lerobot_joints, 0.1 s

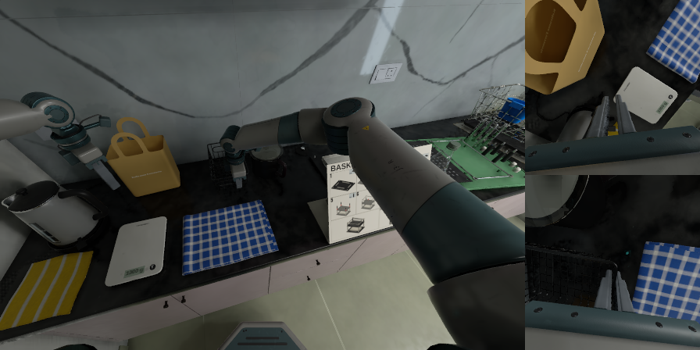R joints 90 -3 -115 70 91 -62 148, 673 104 915, 14 4 -99, -95 -26 -14, 5. L joints 114 69 -122 101 97 -79 -6, 553 498 1055, 0 -1 -100, -58 -82 0, 14. Torso joints 803. Base. Head 0 46. Camera 138 4 1529, 69 0 -72, 0 -100 0
{"right_j1.pos": 90.0, "right_j2.pos": -2.6, "right_j3.pos": -115.1, "right_j4.pos": 69.5, "right_j5.pos": 91.4, "right_j6.pos": -61.9, "right_j7.pos": 148.4, "right_grip.pos": 4, "left_j1.pos": 114.0, "left_j2.pos": 69.1, "left_j3.pos": -121.7, "left_j4.pos": 101.2, "left_j5.pos": 96.5, "left_j6.pos": -79.1, "left_j7.pos": -6.1, "left_grip.pos": 11, "t1.pos": 803.0, "forward.pos": 0.0, "left.pos": 0.0, "turn_left.pos": 0.0, "pan.pos": -0.1, "tilt.pos": 45.9}

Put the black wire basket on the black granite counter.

{"right_j1.pos": 89.8, "right_j2.pos": -2.3, "right_j3.pos": -115.6, "right_j4.pos": 70.4, "right_j5.pos": 90.2, "right_j6.pos": -60.7, "right_j7.pos": 149.5, "right_grip.pos": 0, "left_j1.pos": 114.0, "left_j2.pos": 69.2, "left_j3.pos": -121.7, "left_j4.pos": 101.3, "left_j5.pos": 96.5, "left_j6.pos": -79.1, "left_j7.pos": -6.1, "left_grip.pos": 11, "t1.pos": 803.4, "forward.pos": 0.0, "left.pos": -0.1, "turn_left.pos": 0.0, "pan.pos": -0.2, "tilt.pos": 45.9}
